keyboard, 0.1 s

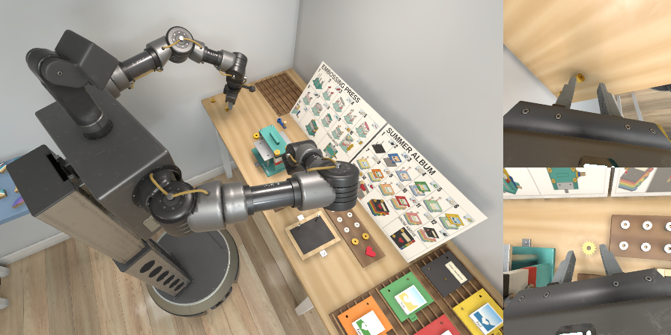R 199 955 586, 38 87 32, 65 0 -76, 46. L -134 944 997, -19 96 20, -26 14 -96, 40. Base. Camera 1027, -3 84 54, 100 4 0

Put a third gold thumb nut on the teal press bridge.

L> a1 f4 w1 k1 e7 j2
